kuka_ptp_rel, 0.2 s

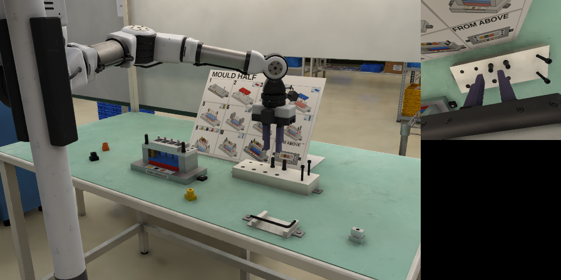R joints -8 97 102 81 81 79 -61, 748 -306 94, 0 0 -100, -18 -98 0, 26. Torso joints 663. Base. Camera -283 -599 452, 86 41 -30, 42 -91 -2

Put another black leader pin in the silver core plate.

PTP_REL {A1 0.15, A2 -0.33, A3 0.25, A4 -0.17, A5 0.25, A6 -0.27, A7 0.00}
